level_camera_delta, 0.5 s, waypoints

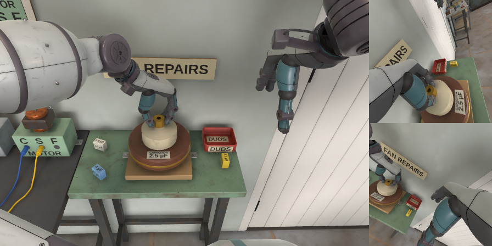R 202 312 436, 0 100 0, -3 0 100, 119, tips 21 -14 152, 30 130 154, 6 130 155. L -56 476 564, -1 100 -1, -82 -1 -58, 22, tips 19 -35 153, 34 -78 154, 9 -78 153. Base. Camera 1432, 3 65 76, 100 -4 0

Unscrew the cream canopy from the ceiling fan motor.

R500500501t500500500i500500500 L501498501501438500485t509465487i497516495m499515494 B500500500
